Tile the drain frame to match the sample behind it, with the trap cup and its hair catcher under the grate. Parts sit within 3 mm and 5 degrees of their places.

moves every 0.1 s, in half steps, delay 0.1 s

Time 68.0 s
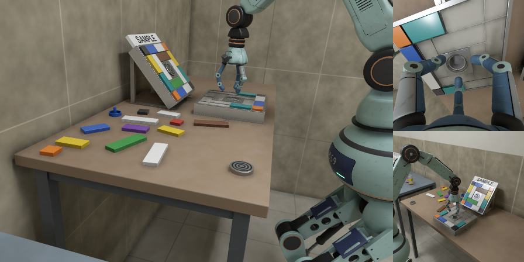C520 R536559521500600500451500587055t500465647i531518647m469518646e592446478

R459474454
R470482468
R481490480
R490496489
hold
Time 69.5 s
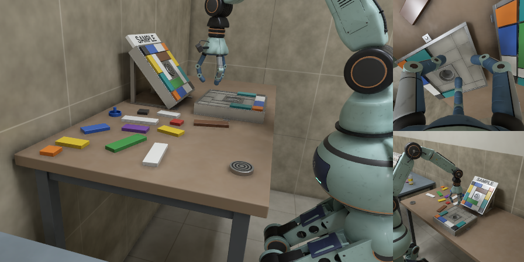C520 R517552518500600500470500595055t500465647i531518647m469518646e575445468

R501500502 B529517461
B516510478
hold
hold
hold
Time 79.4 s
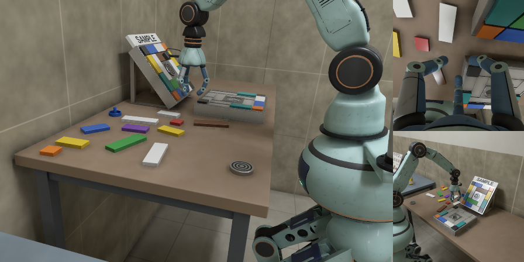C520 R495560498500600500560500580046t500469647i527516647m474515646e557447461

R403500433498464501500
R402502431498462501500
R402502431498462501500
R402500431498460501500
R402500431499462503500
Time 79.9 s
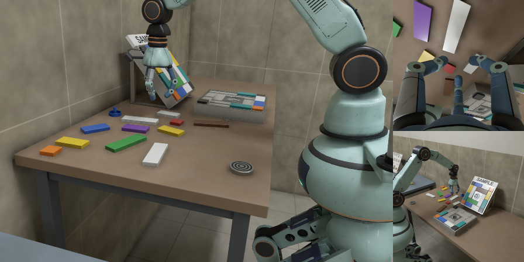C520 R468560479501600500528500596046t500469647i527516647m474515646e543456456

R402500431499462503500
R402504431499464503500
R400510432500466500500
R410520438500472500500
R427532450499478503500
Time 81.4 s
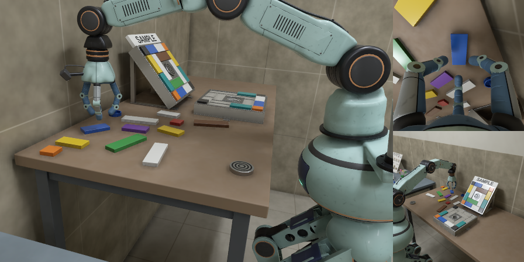C520 R433571453500600500485500599047t500468647i527516647m473516646e517489446

R502552504
R501540502
R500520500
R500506500
hold
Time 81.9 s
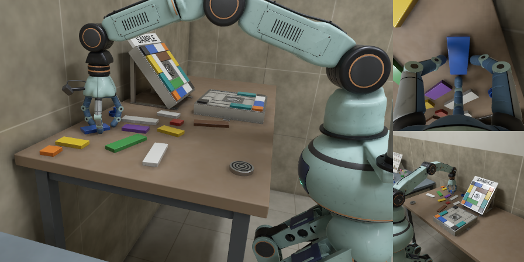C520 R433580454499600500486500599053t500465647i530517646m470517646e516493446

Ri501500500
Rt500507499i496497500m504497500
Rt500513499i490494500m510494500
hold
Rt500508500i490494500m510495500
Rt500500499i499499500m507496500
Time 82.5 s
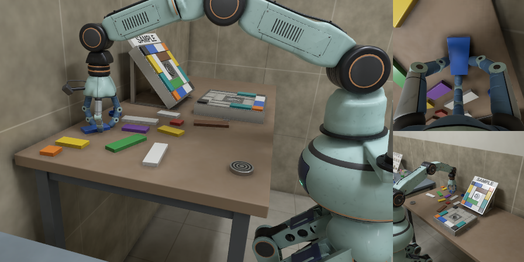C520 R433579454499600500486500599038t500473647i525515647m478513647e516492446

Rt500507497i491494496m506497497
Rt500514494i484490492m513493493
Rt500519492i477487488m518490489
R502500499t500517493m517490491
R503488501i480486490
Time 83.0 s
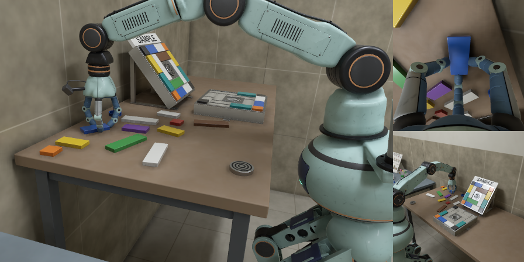C520 R433580454499600500486500599035t500475646i524515646m480511646e516492446

R503468501t500514495i483487492m513493494
R510442506499498498500t500511496i486489494m511495495
R524426512499492498500
R554428526500488500500t500513495i485488493
R584440538500486500500t500514494i483487491m513493493
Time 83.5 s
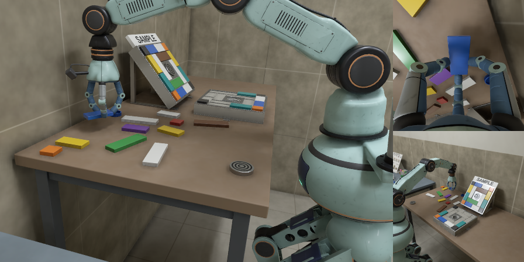C520 R437567456500600499482500598035t500474646i524515646m480511646e520485447

R602462547500484500500t500516493i481485490m515492492
R610482552501482497500t500517493i480485490m516491492
R611496551501482497500
R610498552499482498500
R610498554499480498500
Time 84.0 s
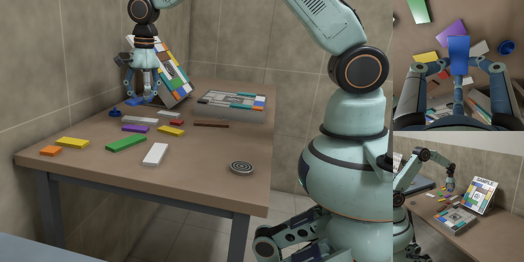C520 R468560471499600500465500594035t500474646i524514646m481511645e542455452

R610500554499480498500
R608500557501480497500
R603500562502478499500
R600500568500478500500
R594498575499480498500i480484489m515491493
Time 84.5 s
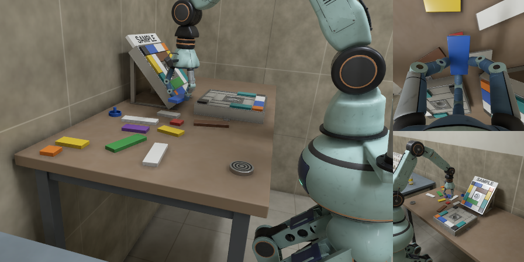C520 R497560487499600500447500585035t500474646i524514646m481511645e559445456

R584498585501482497500
R573500595501482497500
R550502607501484497500
R529504615502486499500
R517506608502488499500
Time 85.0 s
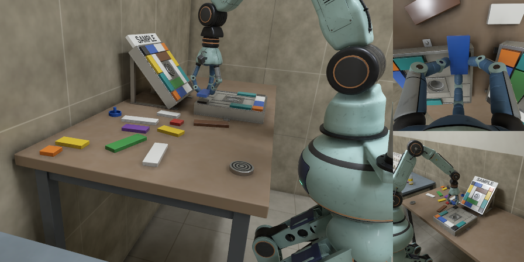C520 R514560514500600500434500575035t500474646i524514646m481511645e563445465

R510510589502490499500
R504516561502494499500
R502520535
R500514513
R500504504500500500500
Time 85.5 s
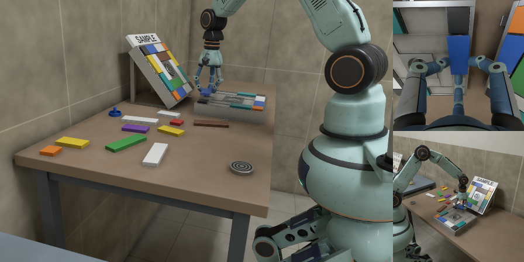C520 R516564529500600500430500572035t500474646i524514646m481511645e560450474

R500500500
hold
Rt501517493i480483489m514492493
hold
hold
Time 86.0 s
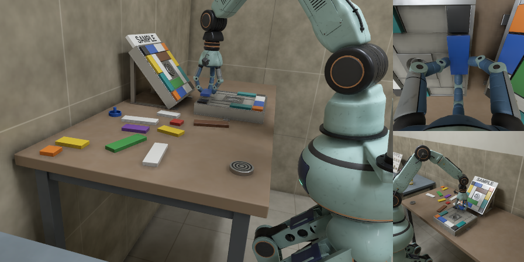C520 R516564529500600500430500572035t500474646i525514646m481511645e560451474

R500504500506500499500
R501512497510502497500
R501518497508500498500t501517493i481484489m513492494
R500518500
R500512500
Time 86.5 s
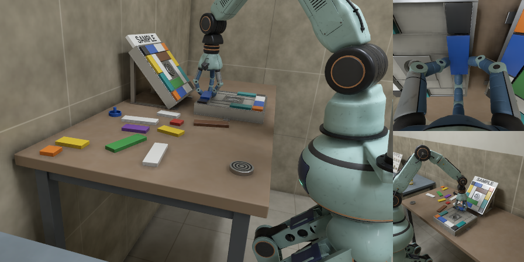C520 R516567529501600505430498572035t500474646i525514646m481511645e559451473

hold
hold
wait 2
Rt500509497i490491496m506496498
Rt500501500i499500500m501500500
Rt500498500i502501500m498501500
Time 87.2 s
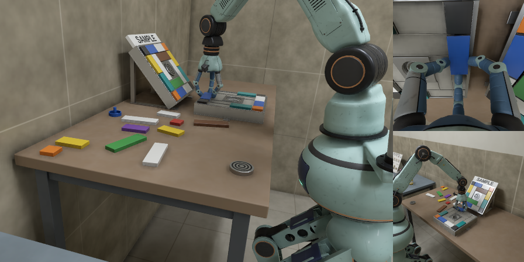C520 R516568529501600505430497572035t500474646i525514646m481511645e559451474

Rt500496500i503502500m497502500
Ri503501499
Rm498501500
Rt500499500i500499500m496502500
Rt500499500i499500501
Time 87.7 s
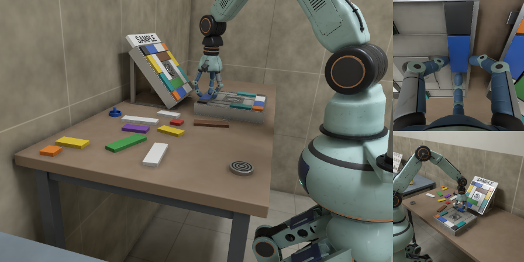C520 R516568529501600505430497572044t500470647i528516646m477513646e559451474

R500492500496500502500t500499500m496502501
R500478500492500502500
R493468486492494502500
R476468458496484500500m499501500
R464474429498470501500
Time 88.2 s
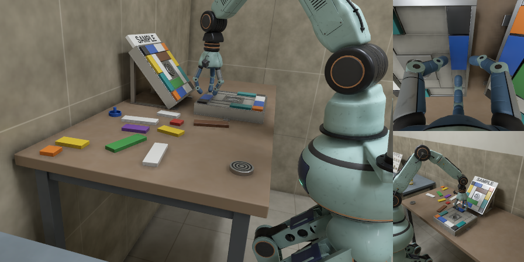C520 R515564527500600501429500571047t500469647i527516647m473515647e560450473

R454484409500458500500
R449492400500448500500
R447498397498442501500
R448500398497440499500
R448500398497438499500
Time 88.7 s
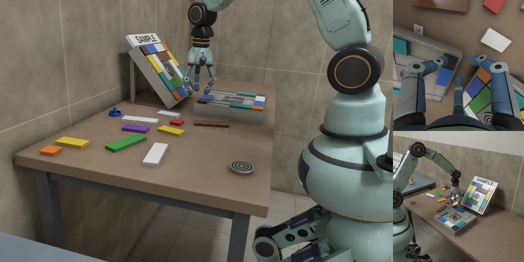C520 R503560503500600501407500536047t500469647i527516647m472516647e559446461

R448500398498436501500
R449500400498438501500
R451504399498442501500
R448508398498444501500
R452518406498450501500
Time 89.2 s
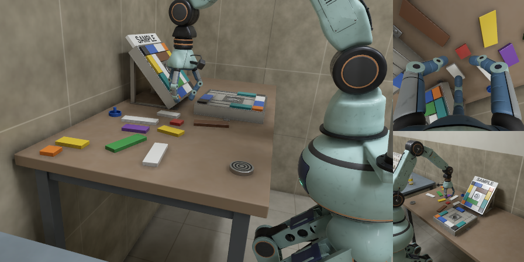C520 R488561472500600501404500474047t500469647i527516647m472516647e554447450

R461530423498462501500
R474538448498476501500
R487536475498488501500
R496524493
R500510500
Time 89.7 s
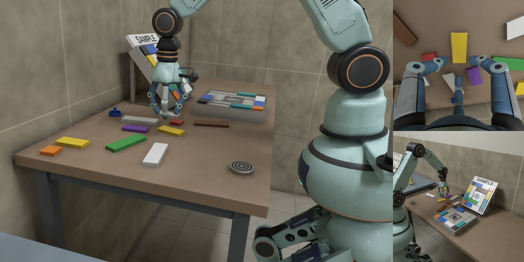C520 R480568457500600500414500450047t500469647i527516647m472516647e547451447

R501502502500500500500
hold
R500500500
R500514500t500496500i503501499m497501500
R500538500
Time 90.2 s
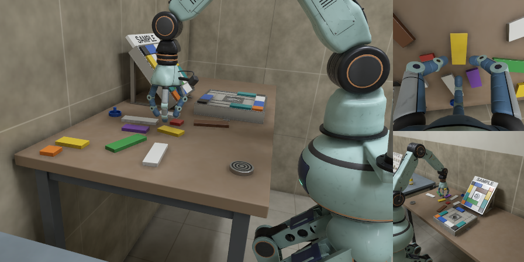C520 R480570457500600500414500449047t500469647i527516647m472516647e546451447

R498550501t500497500
R498546501m499501500
R500528500
R502512499
hold
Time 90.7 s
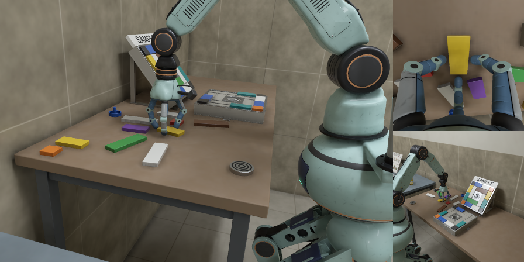C520 R480580457500600500414500449053t500465647i530517646m470517646e541456448

hold
R500502500
Rt500512500i490495500m510495500
hold
Rt500512500i490495500m510494500
Rt500500499i501500500m510494500
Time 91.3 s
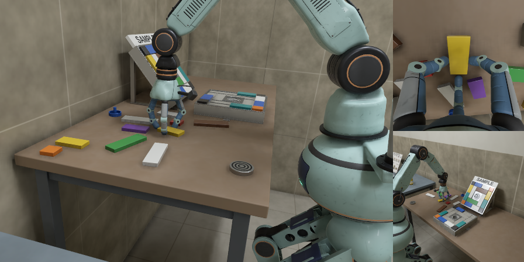C520 R480580457500600500414500449039t500473647i525515647m477514646e541456448

Rt500505498i496496498m502498499
Rt500511495i488491494m509495495
Rt500518493i479487490m515492491
Rt500519492i478486489m517490490
R500494500m516491492
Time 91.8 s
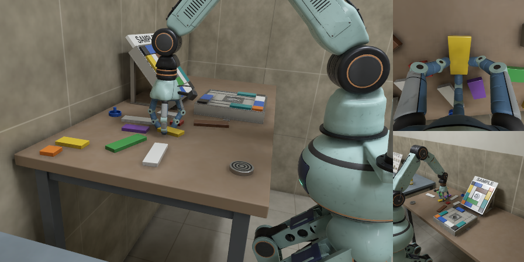C520 R480580457500600500414500449035t500474646i524515646m480512645e541456448

R500480500t500517493
R505456504t500512496i485488494m509495496
R511434512500496500500
R525428532500492500500t500513495i485487493m511494495
R544434556500490500500t500515494i482486491m513493494
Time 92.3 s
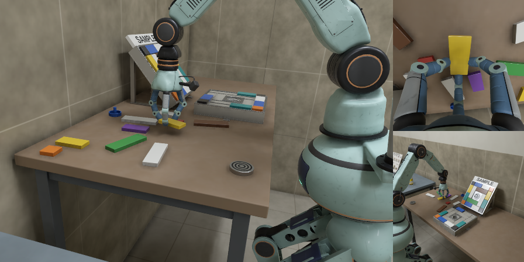C520 R481571458500600500414500448035t500475647i524515646m480512645e546452448

R560450575500490500500t500517493i480485490m515492493
R568474584500488500500i479485489
R572490589499486498500
R573498591501486497500i480484489
R573500591502488499500
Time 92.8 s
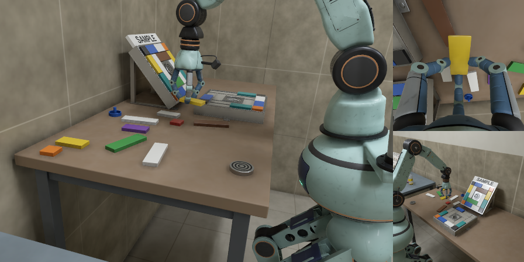C520 R497560479499600499421499439034t500475647i524515646m481512645e560443453

R575502590502488499500
R569504584502490499500
R558508574501492497500
R543514554501494497500
R526520534
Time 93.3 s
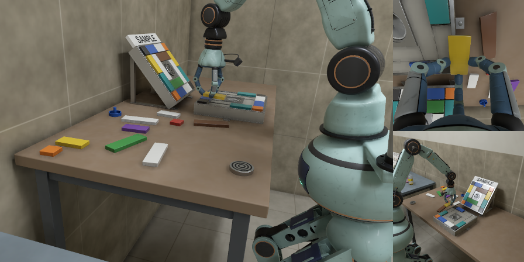C520 R517561503500600499428499431034t500475647i524515646m481512645e566442460

R513518516
R505508506
hold
hold
R500500500
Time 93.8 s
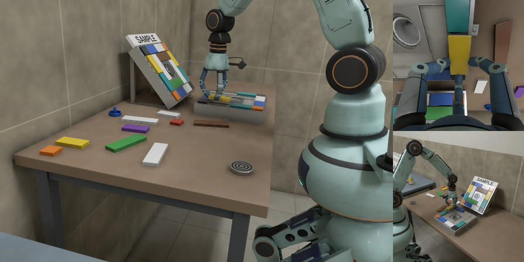C520 R520564507500600500428500431034t500475647i524515646m481512645e565443462

Ri480483488
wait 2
R502504499502496513500
R504508500505492522500
R507514501504494516500
R503518501503498505500
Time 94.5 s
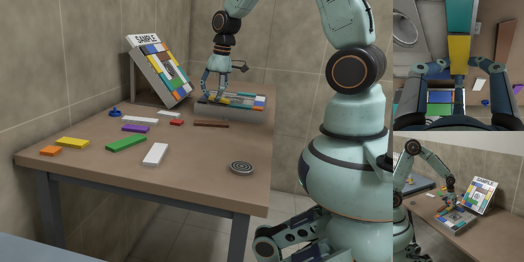C520 R520565507491600502431495428034t500475647i524514646m481511645e567442461

R498512501
R500504500t501518492i481483489m514493494
hold
hold
hold
Rt500509497i490491496m507496497
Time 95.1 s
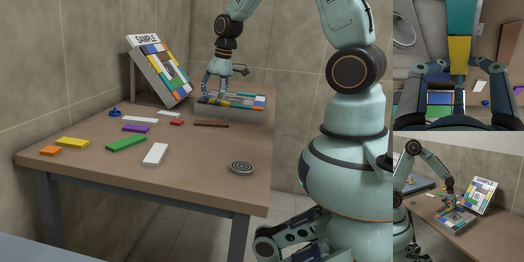C520 R520568507490599503431495428034t500475646i524514646m481512645e567442461

Rt500499500i499500500m500499500
Rt500498500i502501500m498501500
Rt500496500i503502500m497502500
Ri503501500m497502500
hold
Rt500498500i500499500m497502500
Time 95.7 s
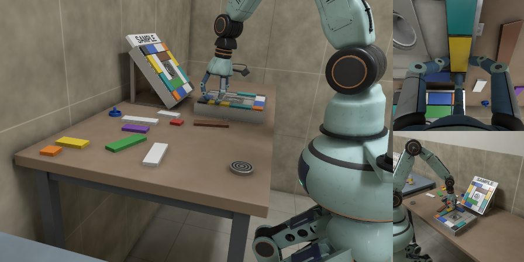C520 R520568507490599503431495428043t500470647i527517647m477513646e567442461

Rm497502501
R497492499497500495500m497501501
R495478498494500483500
R476470497494502480500
R446470491499504489500
